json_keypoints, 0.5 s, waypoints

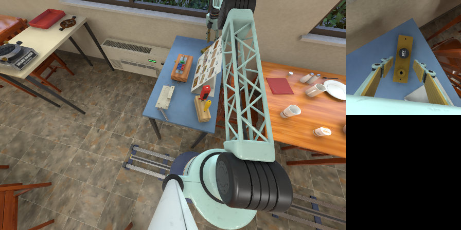R 1178 -92 87, 15 -19 -97, -77 -64 1, 78. Base. Camera 42 214 792, 43 3 -90, 6 -100 0
{"arm": {"points": [1160.8, -69.8, 203.3, 1216.0, -61.2, 86.3, 1140.4, -123.5, 87.1]}, "base": [0.0, 0.0, 0.000]}

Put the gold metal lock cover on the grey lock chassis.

{"arm": {"points": [1155.9, -62.6, 148.6, 1212.3, -54.1, 32.2, 1136.9, -116.6, 32.3]}, "base": [0.0, 0.1, 0.000]}
